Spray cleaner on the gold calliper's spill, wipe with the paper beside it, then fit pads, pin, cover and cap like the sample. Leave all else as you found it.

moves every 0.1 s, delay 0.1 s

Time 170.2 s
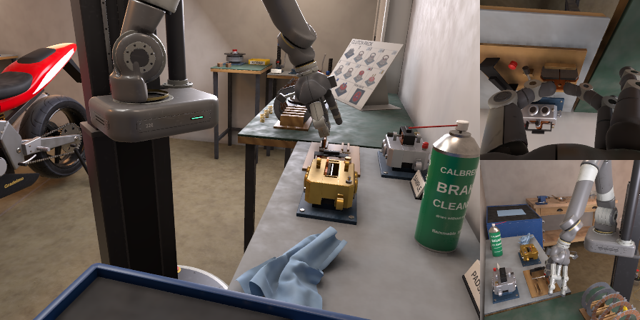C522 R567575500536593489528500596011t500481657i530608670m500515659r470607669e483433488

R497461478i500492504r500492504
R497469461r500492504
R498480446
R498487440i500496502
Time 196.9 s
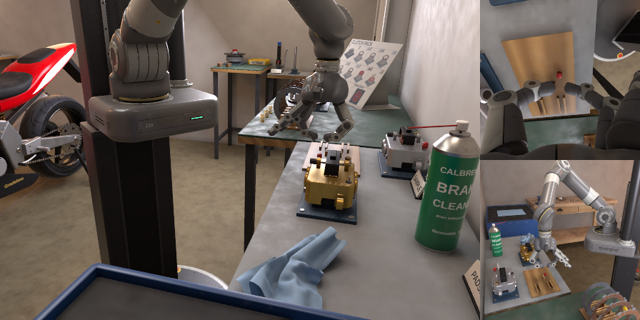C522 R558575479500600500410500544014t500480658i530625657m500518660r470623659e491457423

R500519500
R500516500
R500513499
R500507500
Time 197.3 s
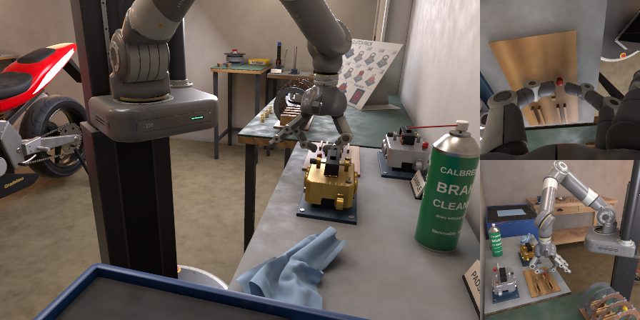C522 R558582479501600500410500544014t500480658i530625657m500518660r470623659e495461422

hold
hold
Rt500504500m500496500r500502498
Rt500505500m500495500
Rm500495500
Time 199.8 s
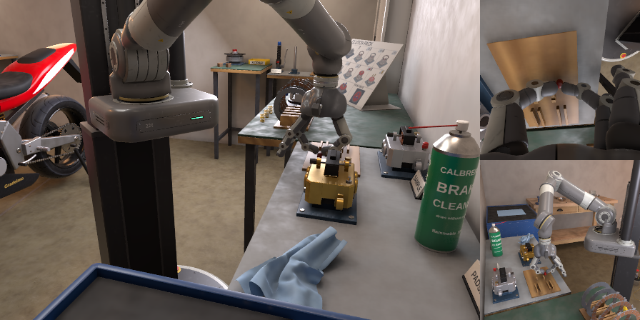C522 R558582478501600501410500544005t500484659i530597676m500512660r470598675e495473412

R501473464500497500500
R501473454500497500500
R501473452500496501500e467491488
R500477451500496501500
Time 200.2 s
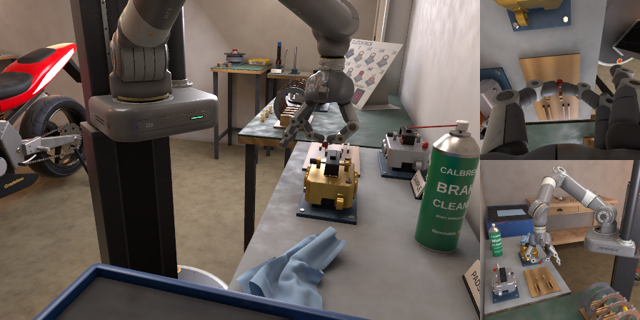C522 R558569465501600501409501541005t500484659i530596676m500512660r470595676e483467408

R501481448500497500500
R501486447
R500491446e479506489
R500496445e482511487
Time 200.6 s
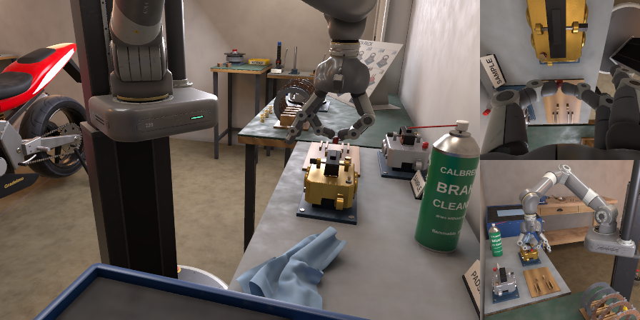C522 R558561442501600501407500536005t500484659i530596676m500512660r470595676e470464404

R500499444e485508490
R498502447e488505493
R497505452e489505494
R496507463e491504496
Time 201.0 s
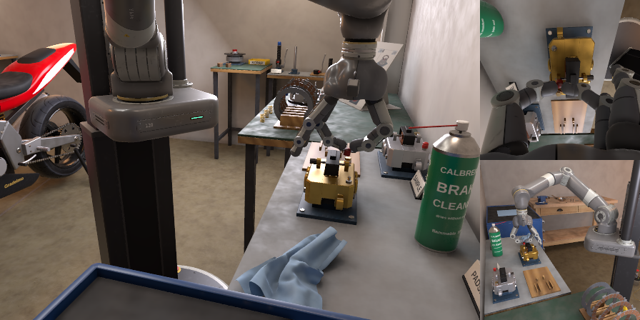C522 R557560418501600501407500536005t500484659i530596676m500512660r470595676e463468399

R495508475498502499500t500513491i500499500m500482489e493493503
R497504488e496489506
R499501497499501499500e499493504
hold
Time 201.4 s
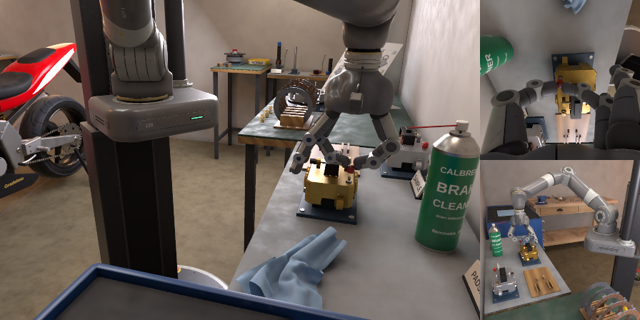C522 R556562406502600500407501538005t500484658i530595676m500512660r470595676e460467399

hold
hold
hold
R500501503501502502500
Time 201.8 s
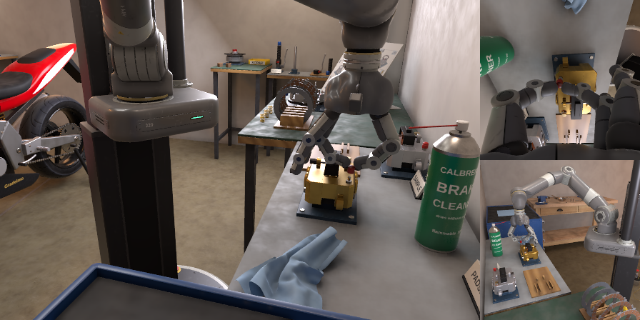C522 R556563406502600500408502538005t500484658i530595676m500512660r470595676e460467399

R500503506501503504500
hold
hold
hold
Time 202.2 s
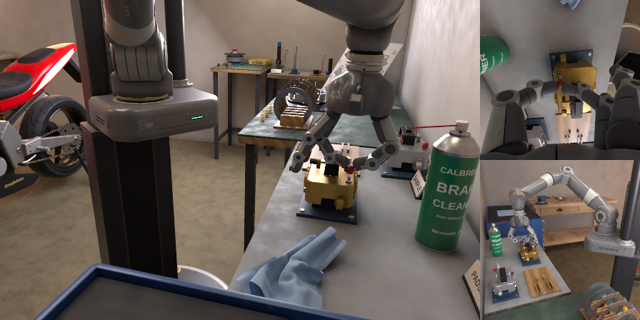C522 R556564407499600501409498541005t500484658i530595676m500512660r470595676e462467400

hold
R500501499500502499500
R500501498499503499500
R500501498
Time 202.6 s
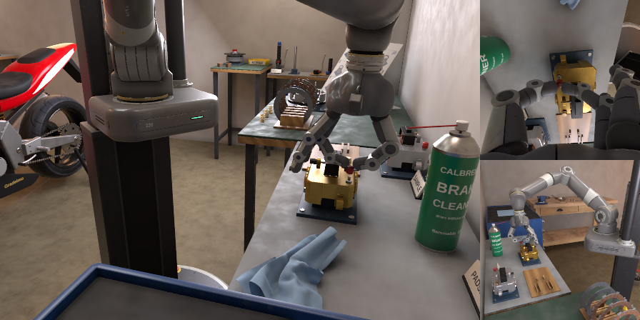C522 R556564407499600501409499542005t500484658i530595676m500512660r470595676e462467400

hold
hold
hold
R499504500500500499500t500516489i500501500m500478486r500501499
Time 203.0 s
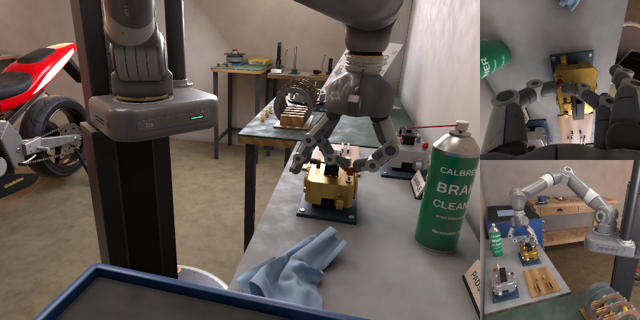C522 R556564407499600500410500543005t500484658i530595676m500512660r470595676e462467400

R499508500t500523483i500502499m500467476r500503499
R499509499t500525480i500501500m500464471r500502499
R499509500t500526479i500499500m500462469r500501500
R500508500t500527479r500498501
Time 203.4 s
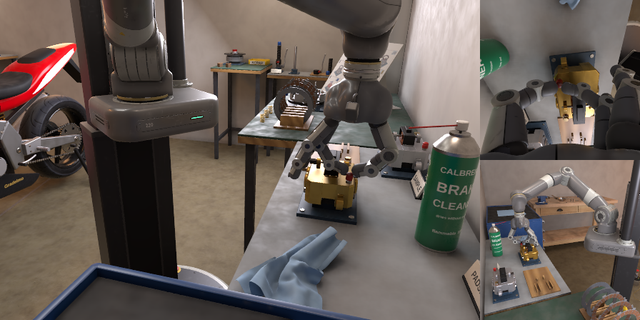C522 R556567407500600500410500543005t500484658i530597676m500512661r470597675e462468399

R499511499
R499511499501500500500t500526481m500461467
hold
hold
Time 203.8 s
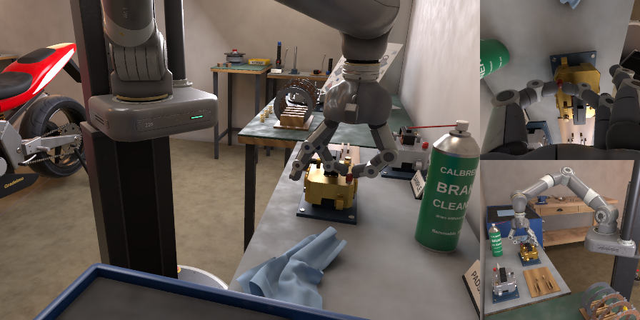C522 R556567407501600500410501543005t500485658i530595676m500513661r470595676e462468399

R499505499t500514492m500477486
R499500499t500501500m500499500
R499499499t500499500m500501500
R499497500t500497499m500503500
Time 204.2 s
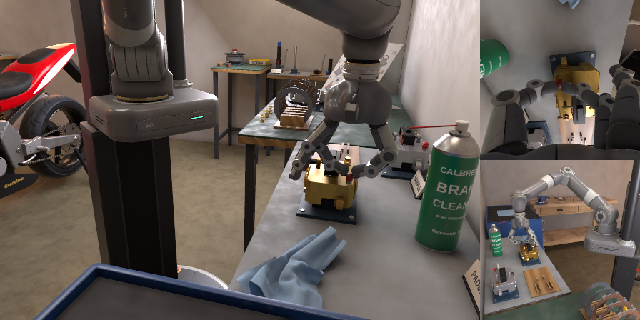C522 R556567407501600500410501543005t500484659i530595676m500512661r470595676e461468399

R497486500500502500500t500496500m500504500e495495502
R494472501500506500500t500499500i500502499m500501500r500502499e489488506
R482461504499515499500t500493500i500515492m500508500r500515492e476476513
R471457507498521497500t500485501i500517491m500515499r500517491
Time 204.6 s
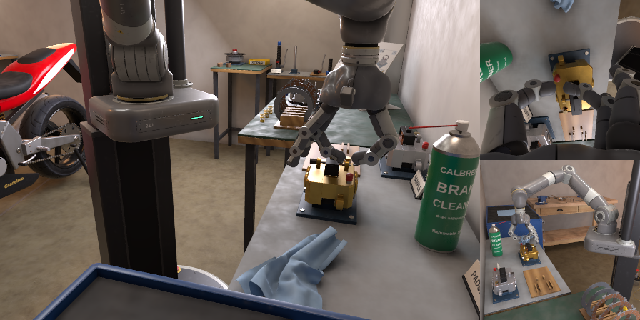C522 R554558407501600500413501550010t500481658i530596676m500515661r470596676e459465400

R467466507496518493500t500480503i500516490m500523505r500519488e452467525
R469480504494512489500t500480508i500515489m500520508r500515489e447478521
R472487503493509487500i500513490r500512490e444494511
R472488503492509487500i500509493r500509493e444503506
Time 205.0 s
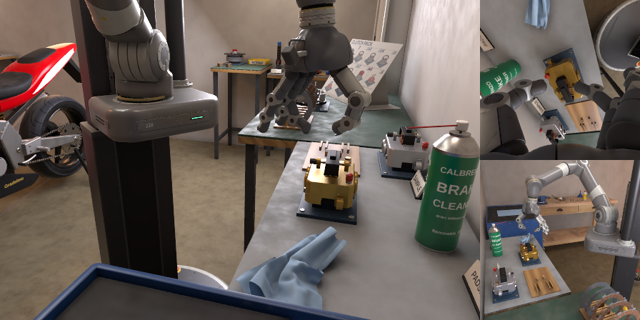C522 R540545409514599491429516569051t500463663i530616663m500537667r470617663e438452410

R473488503492509487500i500506496e448499515
R476489503493508488500e455495522
R485493502496505494500
hold
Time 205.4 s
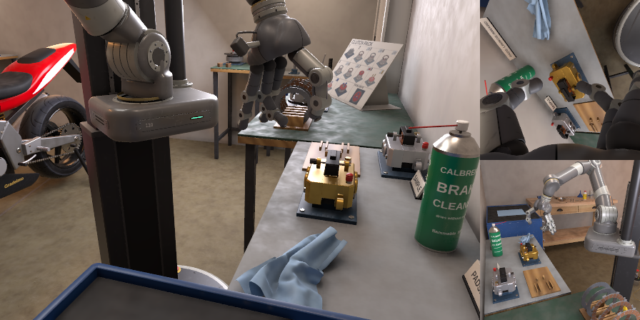C522 R529540410530593477443537574060t500457667i530624657m500540669r470625657e415452416

hold
hold
hold
hold
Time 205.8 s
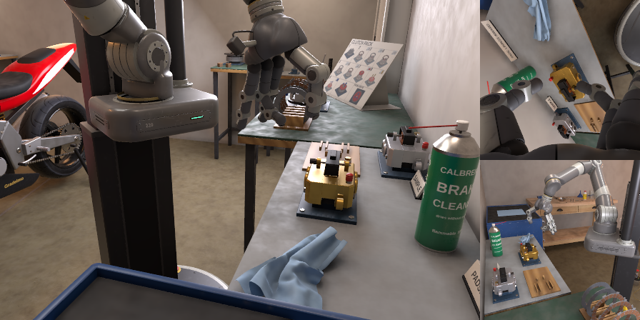C522 R529540410530593477444537574059t500457666i530624657m500540669r470624657e414451418

hold
hold
hold
hold
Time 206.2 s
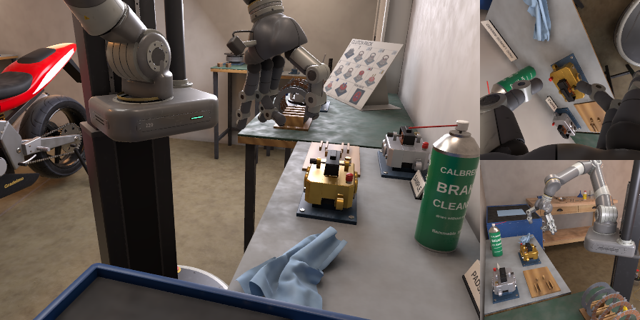C522 R529540410529593477443536574059t500457666i530624657m500540669r470624657e414451418

hold
hold
hold
hold
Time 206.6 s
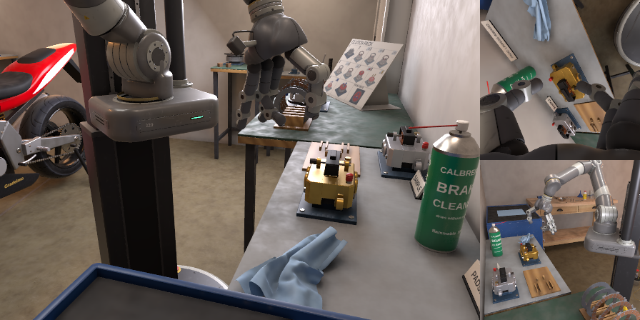C522 R529540410529593477443536574059t500457666i530624657m500540669r470624657e414451418

done
